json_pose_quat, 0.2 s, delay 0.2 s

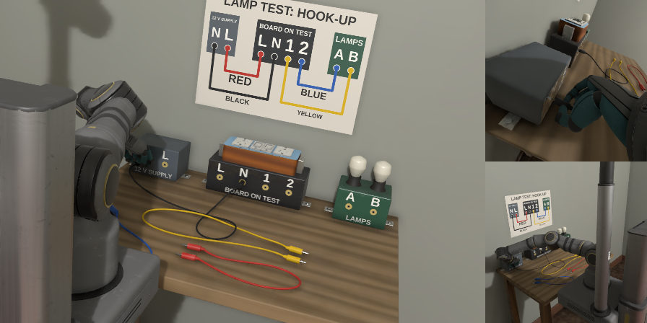R 637 154 35, 45 0 -89, -7 -100 -4, 1, tips 15 28 90, 16 47 91, 6 38 53. Base. Camera -638 -376 596, 92 19 -35, 25 -96 13
{"arm": {"position": [0.637, 0.154, 0.035], "rotation": [0.011, -0.972, 0.038, -0.230], "gripper": 0.001, "thumb": [0.015, 0.028, 0.090], "index": [0.016, 0.047, 0.091], "middle": [0.006, 0.038, 0.053]}, "base": [0.000, 0.000, 0.000]}

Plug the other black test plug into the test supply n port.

{"arm": {"position": [0.647, 0.156, 0.036], "rotation": [0.011, -0.973, 0.036, -0.230], "gripper": 0.000, "thumb": [0.018, 0.043, 0.083], "index": [0.019, 0.031, 0.080], "middle": [0.006, 0.037, 0.054]}}
